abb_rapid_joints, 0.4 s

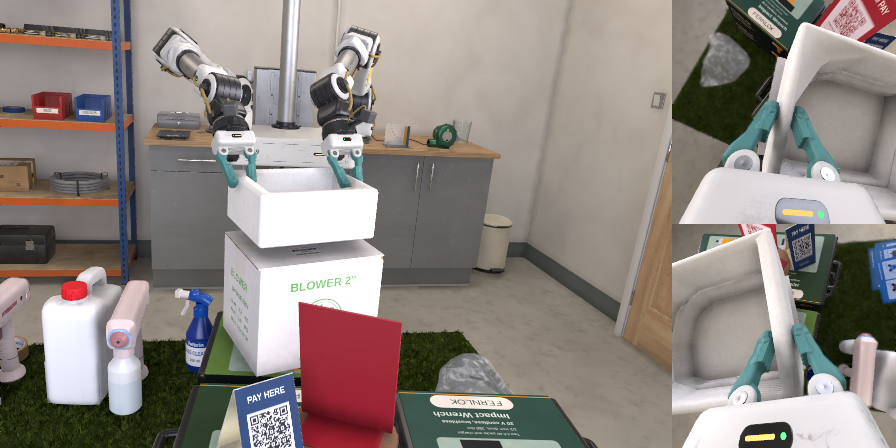R joints 38 63 63 73 -65 34 -166, 694 -171 467, 64 19 -74, 28 -96 0, 17. L joints -10 49 16 66 -49 44 -117, 669 40 464, 57 17 -81, 28 -96 -1, 11. Torso joints 835. Camera 1711 -224 705, -93 22 -30, 20 98 8
T_ROB_R: MoveAbsJ [38.0,63.3,63.5,73.1,-65.3,33.9,-166.0], vmax, fine, tool0;
T_ROB_R: g_MoveTo 17.2;
T_ROB_L: MoveAbsJ [-9.6,49.5,16.3,65.6,-48.6,43.8,-117.5], vmax, fine, tool0;
T_ROB_L: g_MoveTo 11.3;
Set_torso [834.6];

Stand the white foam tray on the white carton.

T_ROB_R: MoveAbsJ [37.1,64.6,61.2,73.5,-66.8,31.5,-164.3], vmax, fine, tool0;
T_ROB_R: g_MoveTo 10.5;
T_ROB_L: MoveAbsJ [-10.1,51.2,15.1,66.5,-49.7,41.4,-115.4], vmax, fine, tool0;
T_ROB_L: g_MoveTo 8.0;
